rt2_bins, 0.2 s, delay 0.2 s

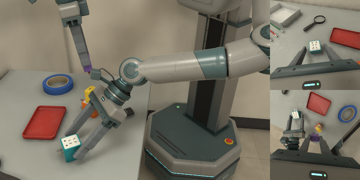R 712 117 215, -11 13 -99, -47 -88 -6, 39. L 832 236 38, 70 -15 -70, -21 -98 0, 80. Camera 1036 767 588, -51 -65 -56, -79 61 0

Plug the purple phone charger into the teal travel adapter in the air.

0 128 128 128 128 128 128 197 128 128 128 128 128 128 96
